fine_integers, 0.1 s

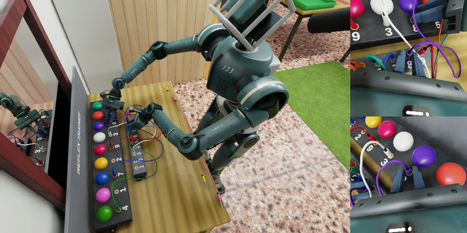R 645 -161 63, 43 57 -69, 79 -61 -1, 21. L 539 -102 60, 64 -31 -70, -42 -91 1, 16. Base. Camera 511 611 930, -20 -61 -76, -96 29 2
64454,-16127,6311,-23378,-11519,-9884,2115,53852,-10225,6048,26856,-5915,11151,1631,0,0,0

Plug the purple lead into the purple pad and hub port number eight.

64455,-16146,6249,-23408,-11491,-9881,2305,53847,-10198,6021,26883,-5906,11123,2691,-18,7,-1
